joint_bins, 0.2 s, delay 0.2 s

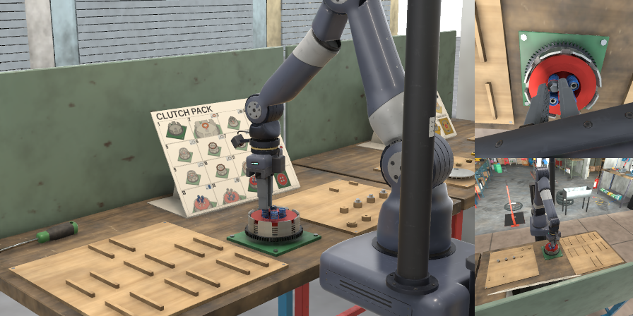R joints -14 29 105 0 46 166, 420 90 953, 0 0 -100, 46 -89 0, 16. Torso joints 546. Base. Camera -756 1048 1422, 78 -58 -23, -60 -80 -2

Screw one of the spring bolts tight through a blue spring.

128 128 128 128 128 48 37 128 128 128 128
